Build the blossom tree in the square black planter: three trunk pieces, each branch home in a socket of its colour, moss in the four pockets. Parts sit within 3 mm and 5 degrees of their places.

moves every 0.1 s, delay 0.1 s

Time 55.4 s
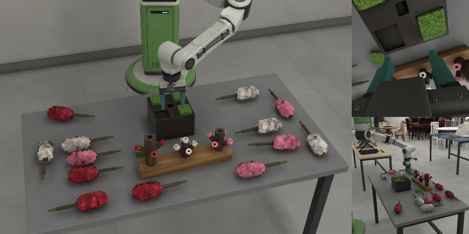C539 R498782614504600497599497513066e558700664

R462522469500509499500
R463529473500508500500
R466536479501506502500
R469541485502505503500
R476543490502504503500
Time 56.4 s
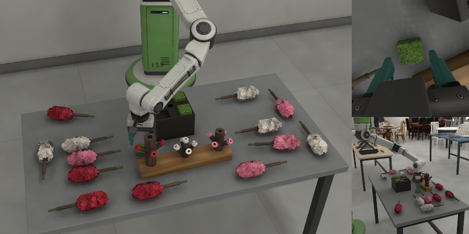C539 R470813595500600500600500494066e527720644

R501500500
hold
hold
R500506500
R500513500500500500481
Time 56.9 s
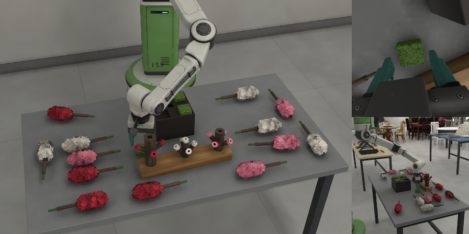C539 R470814595500600500600500494066e527720644

R500515501
R500512501
R500507500
R500502500
hold
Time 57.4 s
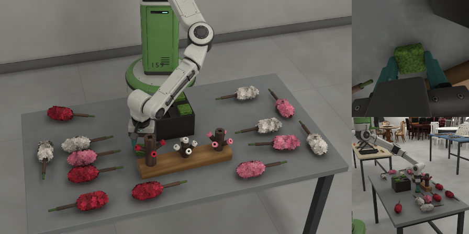C539 R470819595500600500600500494050e525724645

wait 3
R500491500
R500479500
R501464501500499500500
R501455502500498501500e517475497
R502449507500494501500e521472500
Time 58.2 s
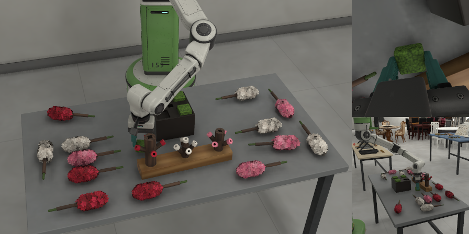C539 R470809595500600500600500495049e530717644

R504448513500490501500e524474504
R508451520500488502500e528478511
R512458525501488502500e530481516
R517469530501488501500
R521480532501489500500
